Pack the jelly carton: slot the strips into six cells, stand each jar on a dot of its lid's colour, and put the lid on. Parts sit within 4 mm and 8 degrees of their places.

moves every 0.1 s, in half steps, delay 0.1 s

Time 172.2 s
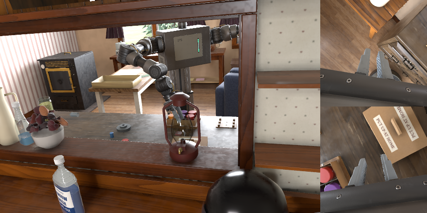C521 R515655588535592484455502411032e449566638 L658645668511590458403500474016e689557737

R519510401497466497500
R518508422497472497500
R513504450497482499500
R506502475
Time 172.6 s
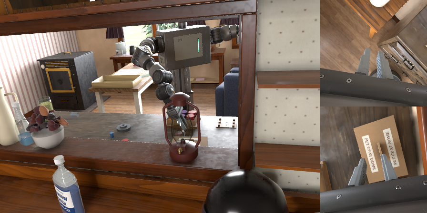C521 R519657569541591492476502403032e471572634 L658645668511590458403500474016e689557737

R501502493498498501500
hold
hold
R507524497
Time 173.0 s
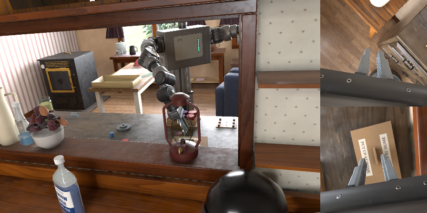C521 R520657566541591492480501402032e477574634 L658645668511590458403500474016e689557737

R515548495497500499500
R515564495
R509560496
R504556498
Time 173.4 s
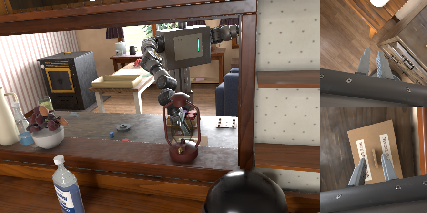C521 R522664565541591491480500402032e480580634 L658645668511590458403500474016e689557737

R500548500
R500530500
hold
hold
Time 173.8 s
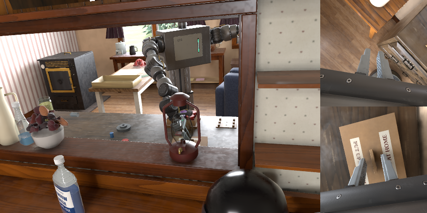C521 R522674565541591491480500402032e486589635 L658645668511590458403500474016e689557737

R497498499500500500468
hold
hold
hold
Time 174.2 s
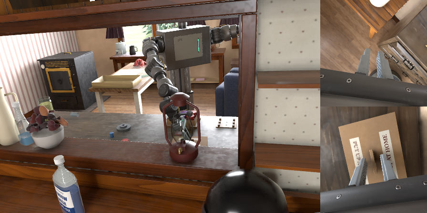C521 R522674565541591491480500402022e486590636 L658645668511590458403500474016e689557737

hold
hold
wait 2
R500474500
R501444502
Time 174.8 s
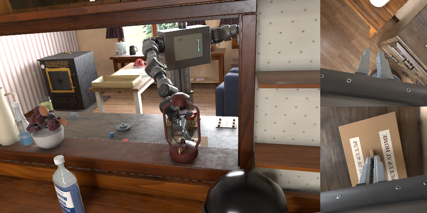C521 R522674565541591491480500402005e486590636 L658645668511590458403500474016e689557737

R500410509500502500500
R500398524
R498396549500502500500
R497412576500502500500
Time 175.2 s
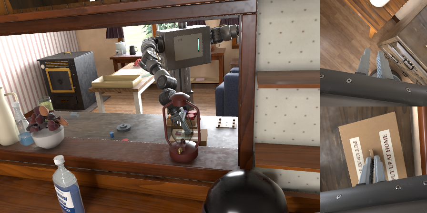C521 R522660566541591491479499402005e477576634 L658645668511590458403500474016e689557737

R496440598502504499500
R497464611502504499500
R499482619502504499500
R499490621502504499500
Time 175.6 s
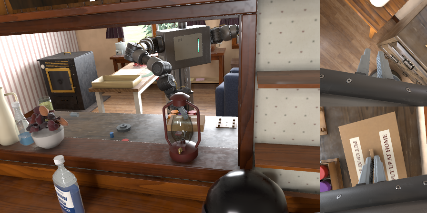C521 R522647583541591489477499403005e456563637 L658645668511590458403500474016e689557737

R499496621502504499500e436488524
R499496621502504499500e444492523
R500496623502504499500e454494520
R497496622503504501500e462498517
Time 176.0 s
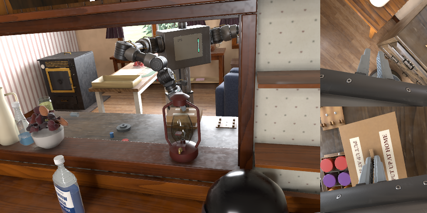C521 R521645605541590488474499403005e442561641 L658645668511590458403500474016e689557737

R497496622503504501500e473494514
R497498620502504499500
R499516615502504499500
R499532601500504500500
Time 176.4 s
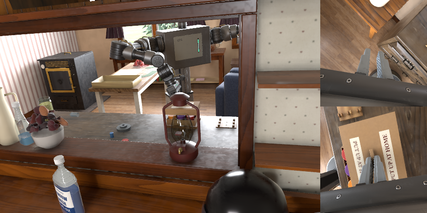C521 R521644628540591487471499404005e435560644 L658645668511590458403500474016e689557737

R499548566
R499550533
R500536509
R499516503
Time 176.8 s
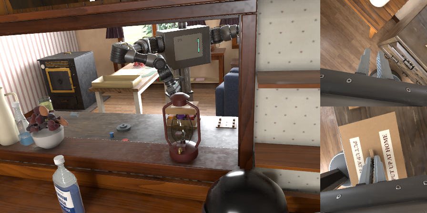C521 R521652643540591486469499405005e436566644 L658645668511590458403500474016e689557737

hold
hold
hold
hold
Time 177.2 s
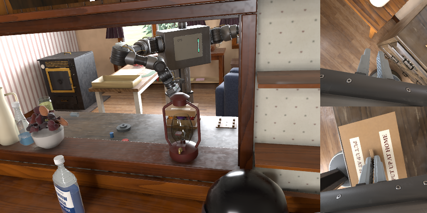C521 R520654643540591486469499405005e436567643 L658645668511590458403500474016e689557737

R499512498503502501500
R499524498
R499536498e505518498
R500540500
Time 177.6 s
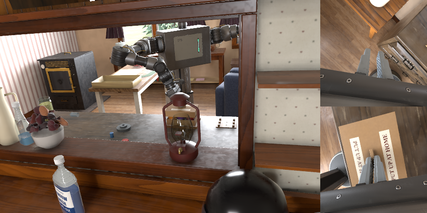C521 R520656643540591487469500405005e436569643 L658645668511590458403500474016e689557737

R500536500
R498532501
R500524500
R500516500
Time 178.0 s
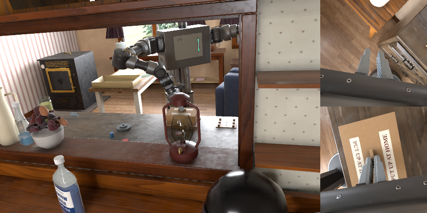C521 R520663643540591487469500405005e437573643 L658645668511590458403500474016e689556737

R500508500
R500504500500500500500
hold
hold
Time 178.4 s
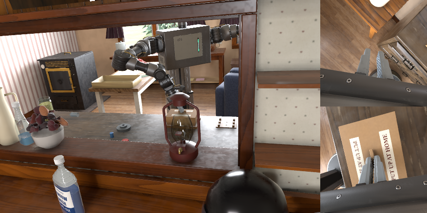C521 R520665643540591487469500405005e437574643 L658645668511590458403500474016e689556737

R500504500500500500517
hold
hold
hold
R498484501
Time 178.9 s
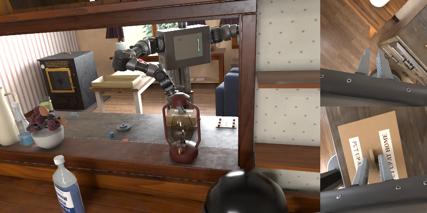C521 R520665642540591487469500405022e437575643 L658645668511590458403500474016e689556737

R496456502
R491424504500500500540
R477400508500500500540
R460388514500500500540e447420534
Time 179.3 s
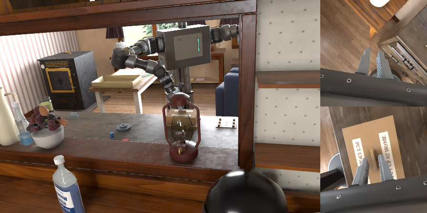C521 R519656643540591487469500405033e434567644 L658645668511590458403500474016e689556737

R446388517500500500530e438422547
R445402520
R455424516
R470452511
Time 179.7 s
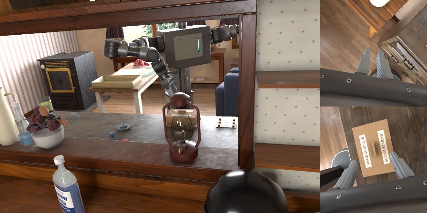C521 R511638646540591487469500405070e424556651 L658645668511590458403500474016e689557737

R486478504
hold
hold
R500500500
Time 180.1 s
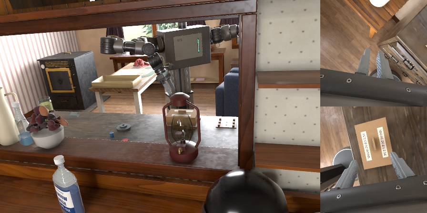C521 R507631647540591487469500405070e420553655 L658645668511590458403500474016e689557737

hold
hold
R498498501
hold
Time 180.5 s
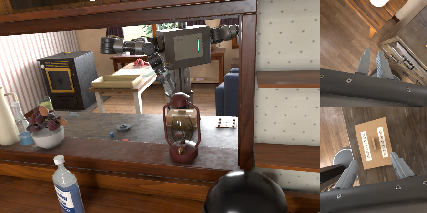C521 R507631647540591487469500405070e420553655 L658645668511590458403500474016e689557737

hold
hold
hold
hold
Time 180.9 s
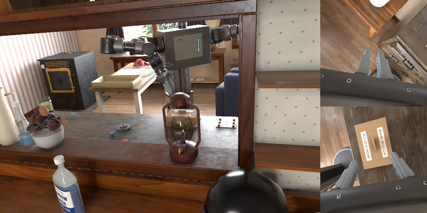C521 R507631647540591487469500405070e420553656 L658645668511590458403500474016e689557737

hold
hold
hold
hold
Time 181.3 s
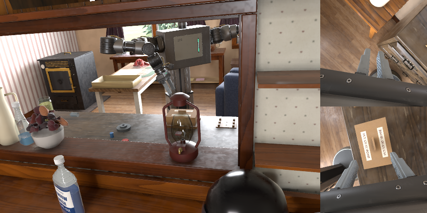C521 R507631647540591487469500405070e420553656 L658645668511590458403500474016e689557737

done
